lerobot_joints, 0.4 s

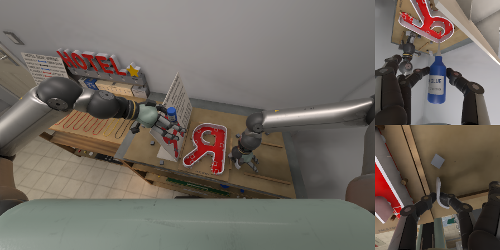R joints 89 49 -125 123 -64 -19 -88, 359 -264 55, -3 -8 -100, -35 -93 9, 1, tips 0 -9 145, 23 99 132, 0 9 146, -23 98 133. L joints 50 58 -40 140 -64 -7 2, 434 59 332, 30 -71 -64, 92 39 0, 27, tips 0 24 144, 23 -78 145, 0 -21 147, -23 -78 145. Torso joints 894. Base. Head 0 55. Camera 127 0 729, 57 0 -82, 0 -100 0
{"right_j1.pos": 89.3, "right_j2.pos": 48.6, "right_j3.pos": -125.0, "right_j4.pos": 123.0, "right_j5.pos": -64.4, "right_j6.pos": -19.0, "right_j7.pos": -88.4, "right_grip.pos": 0, "right_thumb_x.pos": 0.0, "right_thumb_y.pos": -9.5, "right_thumb_z.pos": 145.1, "right_index_x.pos": 23.0, "right_index_y.pos": 98.8, "right_index_z.pos": 132.0, "right_middle_x.pos": 0.0, "right_middle_y.pos": 8.9, "right_middle_z.pos": 146.3, "right_ring_x.pos": -23.0, "right_ring_y.pos": 98.3, "right_ring_z.pos": 132.6, "left_j1.pos": 50.1, "left_j2.pos": 57.8, "left_j3.pos": -40.3, "left_j4.pos": 140.2, "left_j5.pos": -64.1, "left_j6.pos": -6.6, "left_j7.pos": 2.4, "left_grip.pos": 22, "left_thumb_x.pos": 0.0, "left_thumb_y.pos": 24.1, "left_thumb_z.pos": 144.5, "left_index_x.pos": 23.0, "left_index_y.pos": -78.0, "left_index_z.pos": 144.7, "left_middle_x.pos": 0.0, "left_middle_y.pos": -20.9, "left_middle_z.pos": 146.5, "left_ring_x.pos": -23.0, "left_ring_y.pos": -77.6, "left_ring_z.pos": 144.9, "t1.pos": 893.8, "forward.pos": 0.0, "left.pos": 0.0, "turn_left.pos": 0.0, "pan.pos": 0.0, "tilt.pos": 55.0}

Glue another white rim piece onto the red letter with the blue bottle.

{"right_j1.pos": 96.9, "right_j2.pos": 45.1, "right_j3.pos": -121.8, "right_j4.pos": 131.4, "right_j5.pos": -71.3, "right_j6.pos": -13.1, "right_j7.pos": -80.4, "right_grip.pos": 0, "right_thumb_x.pos": 0.0, "right_thumb_y.pos": -2.5, "right_thumb_z.pos": 142.1, "right_index_x.pos": 23.0, "right_index_y.pos": 88.7, "right_index_z.pos": 139.7, "right_middle_x.pos": 0.0, "right_middle_y.pos": -0.7, "right_middle_z.pos": 142.4, "right_ring_x.pos": -23.0, "right_ring_y.pos": 88.1, "right_ring_z.pos": 139.2, "left_j1.pos": 50.0, "left_j2.pos": 57.8, "left_j3.pos": -40.1, "left_j4.pos": 140.1, "left_j5.pos": -64.2, "left_j6.pos": -6.5, "left_j7.pos": 2.3, "left_grip.pos": 10, "left_thumb_x.pos": 0.0, "left_thumb_y.pos": 15.9, "left_thumb_z.pos": 142.2, "left_index_x.pos": 23.0, "left_index_y.pos": -78.2, "left_index_z.pos": 144.4, "left_middle_x.pos": 0.0, "left_middle_y.pos": -7.4, "left_middle_z.pos": 141.9, "left_ring_x.pos": -23.0, "left_ring_y.pos": -77.6, "left_ring_z.pos": 144.9, "t1.pos": 893.5, "forward.pos": 0.0, "left.pos": 0.0, "turn_left.pos": 0.0, "pan.pos": 0.1, "tilt.pos": 55.0}
